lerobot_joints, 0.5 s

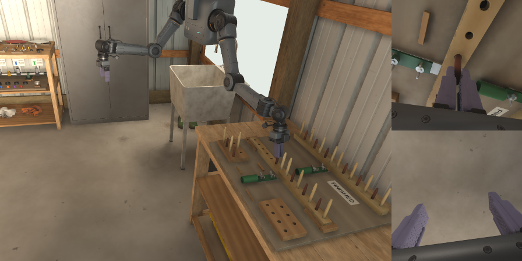R joints 33 -2 14 70 -38 -105 26, 595 -266 170, 0 0 -100, 0 100 0, 94. L joints 9 30 84 61 26 -75 -25, 90 852 100, 2 25 -97, -100 6 0, 10. Torso joints 607. Base. Camera 1108 1557 870, -50 -70 -50, -84 54 9
{"right_j1.pos": 32.9, "right_j2.pos": -1.9, "right_j3.pos": 13.9, "right_j4.pos": 70.1, "right_j5.pos": -37.8, "right_j6.pos": -104.9, "right_j7.pos": 26.2, "right_grip.pos": 100, "left_j1.pos": 9.2, "left_j2.pos": 30.2, "left_j3.pos": 84.3, "left_j4.pos": 60.8, "left_j5.pos": 25.8, "left_j6.pos": -75.4, "left_j7.pos": -25.0, "left_grip.pos": 10, "t1.pos": 606.8, "forward.pos": 0.0, "left.pos": 0.0, "turn_left.pos": 0.0}

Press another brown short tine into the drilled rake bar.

{"right_j1.pos": 33.0, "right_j2.pos": -1.9, "right_j3.pos": 14.0, "right_j4.pos": 70.1, "right_j5.pos": -37.9, "right_j6.pos": -105.0, "right_j7.pos": 26.1, "right_grip.pos": 100, "left_j1.pos": 9.5, "left_j2.pos": 29.9, "left_j3.pos": 84.7, "left_j4.pos": 60.0, "left_j5.pos": 25.3, "left_j6.pos": -74.1, "left_j7.pos": -24.9, "left_grip.pos": 0, "t1.pos": 606.3, "forward.pos": 0.1, "left.pos": 0.1, "turn_left.pos": 0.0}
